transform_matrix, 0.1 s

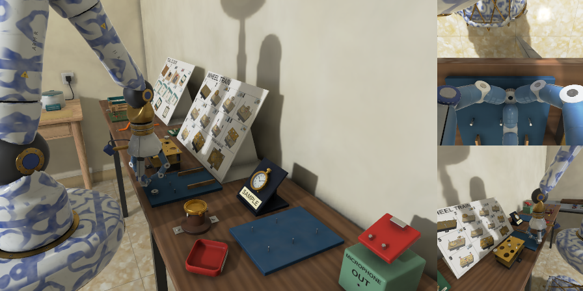R 319 141 891, 0 0 -100, 49 87 0, 13, tips 0 -14 133, 13 7 133, -12 7 132. Base. Camera 189 -604 1303, 39 84 -38, 90 -43 -1
matrix: -0.870 0.494 -0.002 0.319 0.494 0.870 0.001 0.141 0.002 0.000 -1.000 0.891; gripper: 0.013; thumb: 0.000 -0.014 0.133; index: 0.013 0.007 0.133; middle: -0.012 0.007 0.132
base: 0.000 0.000 0.000

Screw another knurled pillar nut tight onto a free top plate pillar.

matrix: -0.869 0.494 -0.003 0.319 0.494 0.869 0.000 0.141 0.002 -0.001 -1.000 0.903; gripper: 0.000; thumb: 0.000 -0.011 0.131; index: 0.009 0.005 0.131; middle: -0.009 0.005 0.130
